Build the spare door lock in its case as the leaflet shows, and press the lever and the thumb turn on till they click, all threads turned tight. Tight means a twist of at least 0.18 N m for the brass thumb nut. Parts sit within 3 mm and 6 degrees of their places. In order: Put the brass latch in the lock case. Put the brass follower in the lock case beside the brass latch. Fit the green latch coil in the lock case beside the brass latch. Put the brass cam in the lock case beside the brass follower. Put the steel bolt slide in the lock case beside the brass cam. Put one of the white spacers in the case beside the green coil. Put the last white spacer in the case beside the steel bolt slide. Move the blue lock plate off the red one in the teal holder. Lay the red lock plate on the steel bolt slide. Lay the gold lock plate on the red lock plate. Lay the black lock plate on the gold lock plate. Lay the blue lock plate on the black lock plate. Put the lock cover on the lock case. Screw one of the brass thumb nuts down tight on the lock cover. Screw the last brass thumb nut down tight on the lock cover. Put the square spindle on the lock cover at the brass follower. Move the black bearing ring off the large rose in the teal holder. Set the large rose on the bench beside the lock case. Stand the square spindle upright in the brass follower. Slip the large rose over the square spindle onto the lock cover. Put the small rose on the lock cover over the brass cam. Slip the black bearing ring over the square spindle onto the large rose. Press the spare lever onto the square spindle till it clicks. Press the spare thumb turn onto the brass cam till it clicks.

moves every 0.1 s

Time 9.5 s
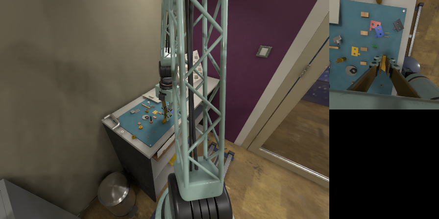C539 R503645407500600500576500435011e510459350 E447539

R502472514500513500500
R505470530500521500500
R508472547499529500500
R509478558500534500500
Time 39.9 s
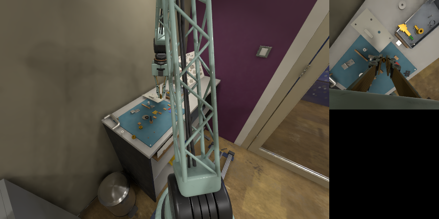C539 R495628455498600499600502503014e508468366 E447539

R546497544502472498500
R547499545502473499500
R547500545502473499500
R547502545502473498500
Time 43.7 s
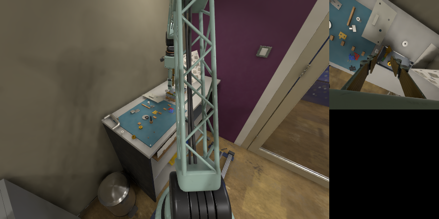C539 R510623476501600502525498597054e516476377 E447539

R444495461498478501500
R444498462498478501500
R445499462498477501500
R444501461498477501500
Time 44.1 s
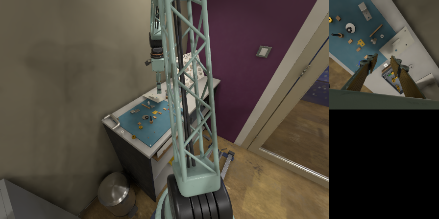C539 R486622460502600502491498600054e504468366 E447539

R444503462498477501500
R444505462498478502500
R445507462498478502500
R445512462498479502500
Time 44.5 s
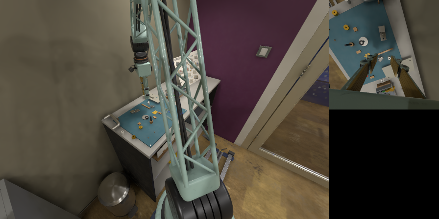C539 R462624443501600502459499591054e492465357 E447539

R447517463498480501500
R455521469498483501500
R466524477498486502500
R481523488498491502500
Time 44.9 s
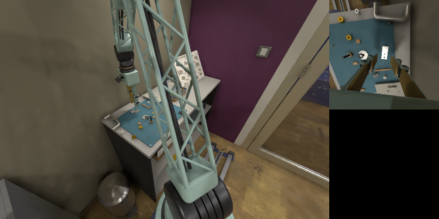C539 R444634431502600501438500578054e481466355 E447539

R493519496499496502500
R499513500
R501507500499500502500
R500503500
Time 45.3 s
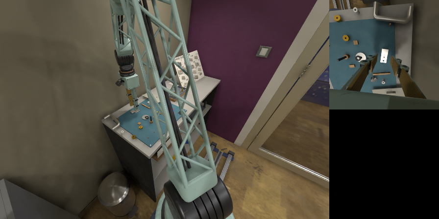C539 R443638431500600500436500577054e479468358 E447539

hold
hold
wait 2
R500507500500500500486
R500515500
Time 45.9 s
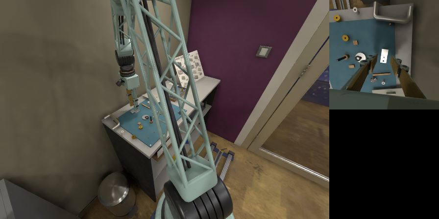C539 R443639431500600500436500577054e479469358 E447539

R499520501
R500519500
R500514500
R500509500
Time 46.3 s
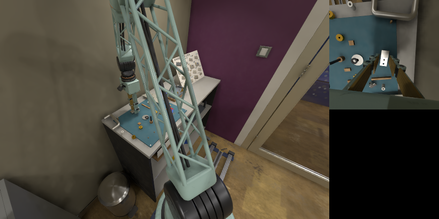C539 R443647431500600500436500577040e477472363 E447539

R500504500
R500503500
R500501500
hold
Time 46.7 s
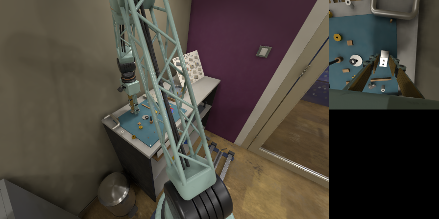C539 R443649431500600500436500577040e476473364 E447539

hold
R500500500500501500485
hold
R500500500500500500500
hold
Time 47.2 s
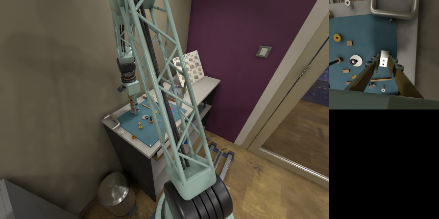C539 R443649431500600500437500578029e476473364 E447539

R500500500500500500492
R500500500500500500492
hold
hold
R500491500500501500500
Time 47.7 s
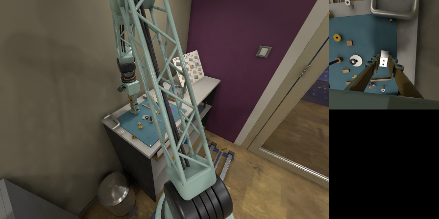C539 R443649431500600500437500578029e476473364 E447539

R502481502500502500500
R511472509500507500500
R521470518500512500500
R533472528499516500500
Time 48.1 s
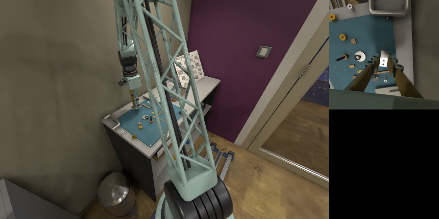C539 R446640434500600501443499582029e482469360 E447539

R542475536500519500500
R547481541500520500500
R548485541500521499500
R549490542501522498500
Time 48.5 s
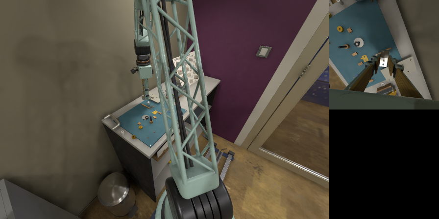C539 R465630449498600499469500595029e494469365 E447539

R549491543501522498500
R550493543502522498500
R550496543501522498500
R549497543502522498500
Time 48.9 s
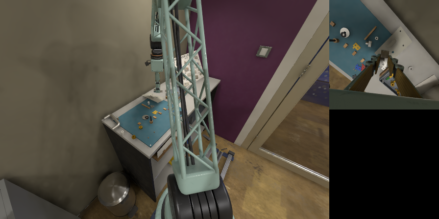C539 R489626470499600498506502600029e505474375 E447539

R549499543502522498500
R550501543502522499500
R550503543502521499500
R549506542501520499500
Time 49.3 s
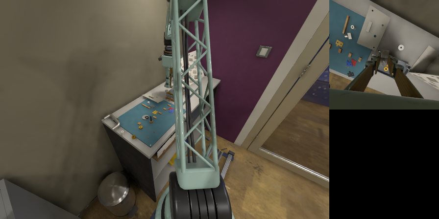C539 R511625488498600499539502592029e516483386 E447539

R546509541502519498500
R538515534502516498500
R527517523502512498500
R514518513502507498500
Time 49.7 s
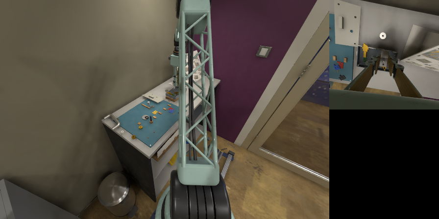C539 R528631502499600498560502580029e524495397 E447539

R504516504
R499511500502500499500
R498505499
hold
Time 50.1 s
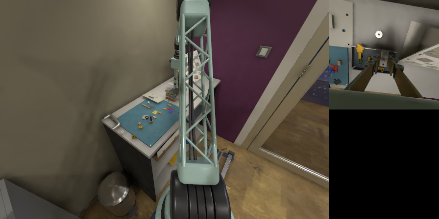C539 R529636503500600500562500579029e525496399 E447539

hold
R500500501
hold
hold
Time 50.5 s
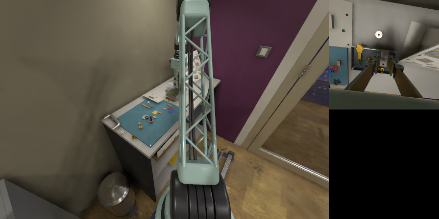C539 R529636503500600500562500579029e525496399 E447539

hold
hold
R500501500
R500503500
R500505500
